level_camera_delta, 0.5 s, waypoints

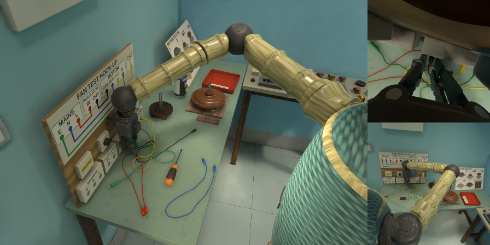R -196 767 760, -3 100 4, 30 -3 95, 21. Camera 835, 2 65 76, 100 -2 0

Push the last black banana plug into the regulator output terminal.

R507485499500502501499
